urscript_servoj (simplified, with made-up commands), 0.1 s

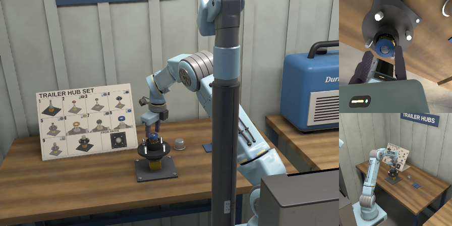R joints -36 38 -18 83 -1 64 130, 599 253 174, 9 8 -99, 70 -71 0, 47. Torso joints 501. Base. Camera -688 385 791, 91 -13 -39, -16 -99 -4
servoj([-0.6233, 0.6639, -0.3198, 1.4509, -0.0139, 1.1256, 2.2752])
rq_move(89)
set_torso([0.501])
set_base([0.000, 0.000, 0.0000])

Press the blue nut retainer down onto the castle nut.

servoj([-0.6243, 0.6633, -0.3208, 1.4491, -0.0163, 1.1299, 2.2749])
set_base([0.000, 0.000, -0.0003])
